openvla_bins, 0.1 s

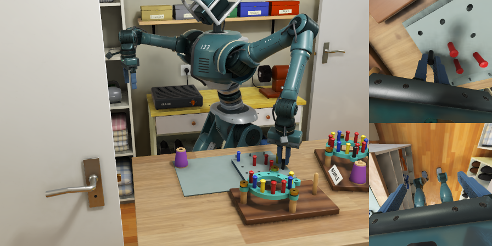R -247 -181 1700, 3 93 36, -40 -32 86, 110. L 359 135 1349, 9 88 47, -88 -16 46, 14. Base. Camera 673, -3 -93 -36

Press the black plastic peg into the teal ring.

128 128 128 128 128 128 255 128 128 128 128 128 128 0 128 128 128
